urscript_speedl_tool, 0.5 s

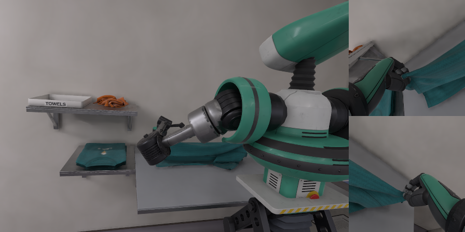R 559 361 1252, -6 96 28, -21 -29 93, 0, tips 16 47 122, 20 60 126, 4 58 125, -13 53 122, -27 55 109. L -49 376 1119, -6 95 29, 20 30 -93, 0, tips 16 -46 121, 21 -62 125, 3 -60 124, -12 -56 122, -28 -58 109. Base. Camera 1354, 2 19 98, 100 -9 0

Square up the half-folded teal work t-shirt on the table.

speedl(in_tool([0.001, -0.092, 0.050, -0.02, 0.00, 0.00]), a=5) # right
rq_move(255) # right
set_thumb([0.000, 0.000, 0.000]) # right
set_index([0.000, 0.000, 0.000]) # right
set_middle([0.000, 0.000, 0.000]) # right
set_ring([0.000, 0.000, 0.000]) # right
set_little([0.000, 0.000, 0.000]) # right
speedl(in_tool([0.000, 0.089, 0.046, 0.02, 0.00, 0.00]), a=5) # left
rq_move(255) # left
set_thumb([0.000, 0.000, 0.000]) # left
set_index([0.000, 0.000, 0.000]) # left
set_middle([0.000, 0.000, 0.000]) # left
set_ring([0.000, 0.000, 0.000]) # left
set_little([0.000, 0.000, 0.000]) # left
set_base([0.000, 0.000, 0.000])
